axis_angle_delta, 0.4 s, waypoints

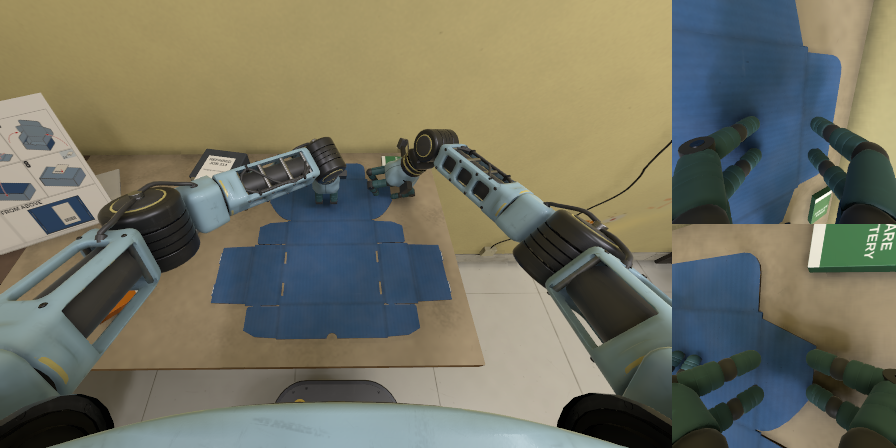R 630 -128 12, 22 37 -90, 10 -93 -36, 36, tips 19 -26 111, 19 26 111, -19 28 112, -19 -26 111. L 635 24 32, 50 2 -87, 87 2 50, 49, tips 19 33 131, 19 -31 131, -19 -31 131, -19 34 131. Base. Head 0 56. Camera 122 -2 601, 56 0 -83, 0 -100 0

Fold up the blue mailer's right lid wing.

right position: 0.1 0.9 1.7; rotation: 0.89 -0.13 -0.43 0.5; gripper: 3.6; thumb: 0.0 0.0 0.0; index: 0.0 -0.1 0.0; middle: 0.0 -0.2 -0.2; ring: 0.0 0.0 0.0
left position: 0.1 0.0 -0.7; rotation: -0.81 -0.57 0.12 0.6; gripper: 5.8; thumb: 0.0 0.0 0.0; index: 0.0 -1.0 0.1; middle: 0.0 -1.0 0.1; ring: 0.0 0.0 0.0
base: 0.0 0.0 0.0
